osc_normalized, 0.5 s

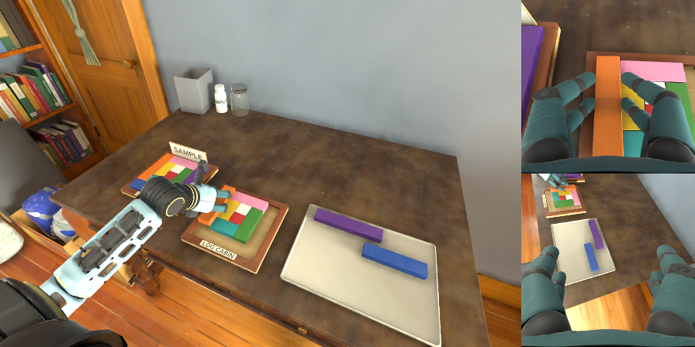R 535 -284 344, 32 73 -60, 94 -30 14, 112, tips 19 -66 131, 19 66 131, -19 66 131, -19 -66 131. L 506 354 56, 72 -2 -69, 2 -100 5, 28, tips 19 23 131, 19 -22 131, -19 -23 131, -19 24 131. Base. Camera 128 36 582, 66 32 -67, 44 -90 0

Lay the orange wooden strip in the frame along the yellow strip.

[0.000, 0.000, 0.000, 0.000, 0.000, 0.000, -1.00, 0.000, 0.000, 0.000, 0.000, 0.000, 0.000, 0.000, 0.000, 0.000, 0.000, 0.000, 0.000, 0.004, 0.020, -0.017, -0.147, -0.004, 0.000, 0.49, 0.000, 0.000, 0.000, 0.000, 0.000, 0.000, 0.000, 0.007, -0.001, 0.000, 0.000, 0.000, 0.000, 0.000, 0.000]
